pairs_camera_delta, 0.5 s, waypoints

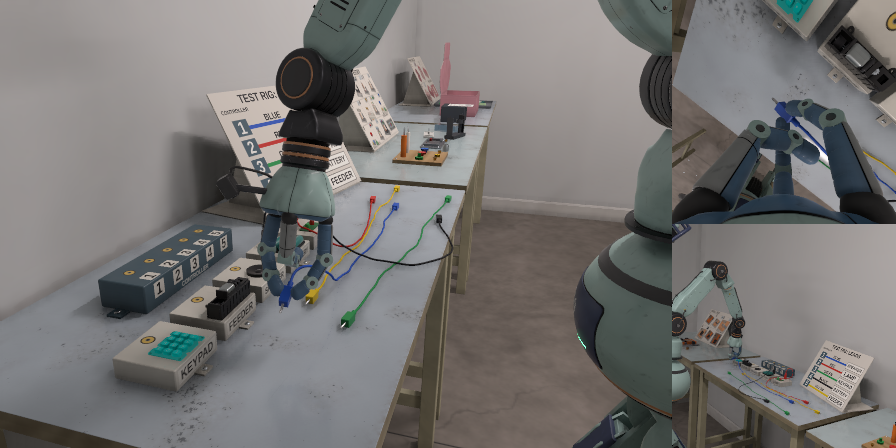R -61 78 671, -15 99 7, 16 -5 99, 20, tips 0 28 101, 12 4 147, -12 5 147. Base. Camera 378, 0 -94 -33

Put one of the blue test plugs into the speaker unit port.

position x=-17 y=-61 z=+68 rotation rx=+32.1 ry=-5.9 rz=-4.8 grip=-15 thumb thumb_x=+0 thumb_y=+0 thumb_z=+0 index index_x=-8 index_y=-1 index_z=-3 middle middle_x=+9 middle_y=+0 middle_z=-3 | base forward=+0 left=+0 turn_left=+0.0
